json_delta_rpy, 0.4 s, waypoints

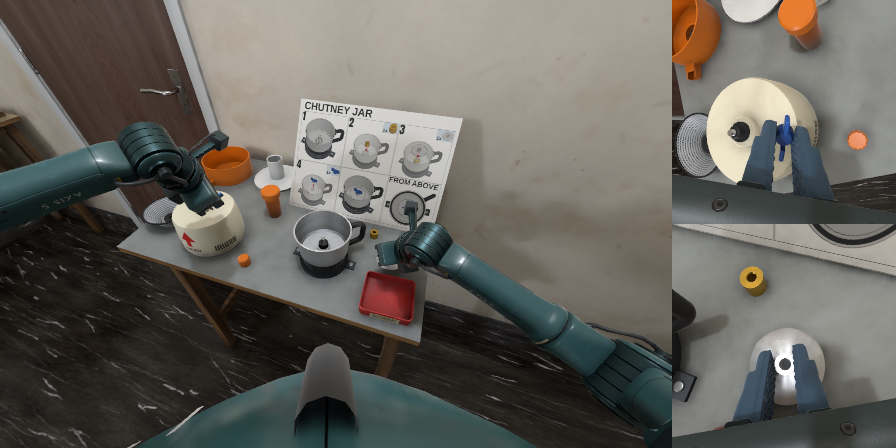R 523 -146 20, 57 9 -82, 17 -98 1, 17. L 564 246 170, 55 1 -84, -69 -56 -46, 15. Base. Head -1 44. Camera 111 -2 530, 72 -2 -70, -3 -100 0

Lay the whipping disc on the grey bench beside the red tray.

{"right": {"position": {"x": -0.1, "y": 0.0, "z": 1.7}, "grip": 0.29}, "left": {"position": {"x": 0.2, "y": 0.0, "z": -0.1}, "grip": 0.00}, "base": {"forward": 0.0, "left": 0.1, "turn_left": 0.0}, "head": {"pan": -0.1, "tilt": -0.1}}
